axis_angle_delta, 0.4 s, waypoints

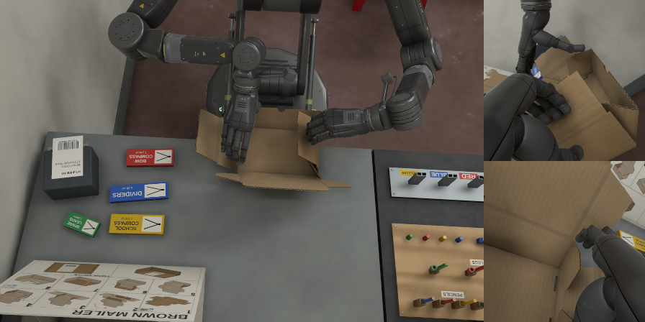R 494 -81 835, 3 12 -99, 97 -24 0, 96, tips 15 -36 106, 21 130 107, 4 130 108, -12 130 104, -30 123 85. L 483 106 846, 0 -31 -95, 1 95 -31, 42, tips 15 -19 124, 21 -75 126, 4 -76 125, -13 -76 122, -27 -78 109. Base. Camera 1062 -107 1920, -41 1 -91, -4 100 3

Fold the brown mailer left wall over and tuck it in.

right position: 0.1 0.1 -0.5; thumb: 0.0 0.0 0.0; index: 0.0 0.0 0.0; middle: 0.0 0.0 0.0; ring: 0.0 0.0 0.0; little: -0.1 0.1 -0.2
left position: 0.0 0.0 -0.1; rotation: 0.32 0.93 -0.16 0.2; gripper: 4.2; thumb: 0.0 0.0 0.0; index: 0.0 -0.1 0.1; middle: 0.0 -0.1 0.0; ring: 0.0 0.0 0.0; little: 0.0 0.0 0.0
base: 0.0 0.0 0.0
